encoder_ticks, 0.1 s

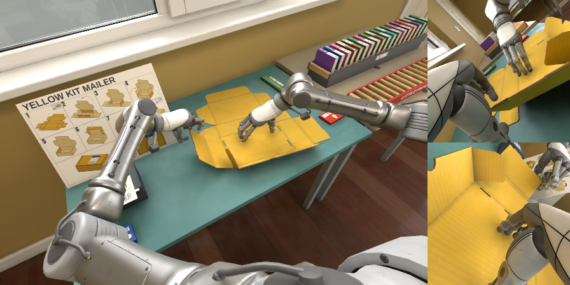R joints 41 28 -47 93 63 -61 -35, 640 -26 15, 16 3 -99, 10 99 5, 104, tips 9 -11 133, 25 108 136, 7 113 135, -11 113 131. L joints 38 46 -32 85 104 -57 -63, 685 211 72, 18 -33 -92, -17 91 -37, 24, tips 15 -23 122, 17 -79 123, 6 -47 80, -11 -43 71. Torso joints 648. Base. Camera 120 288 649, 64 -17 -75, -33 -94 -7
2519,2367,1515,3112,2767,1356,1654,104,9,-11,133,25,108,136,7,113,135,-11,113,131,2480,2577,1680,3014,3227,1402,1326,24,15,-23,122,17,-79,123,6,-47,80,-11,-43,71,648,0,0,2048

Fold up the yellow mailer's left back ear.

2515,2362,1504,3093,2768,1358,1642,90,10,-3,135,28,98,138,7,113,135,-11,113,131,2557,2512,1663,2867,3219,1358,1277,24,15,-23,122,16,-79,123,6,-47,81,-11,-44,71,646,0,0,2048
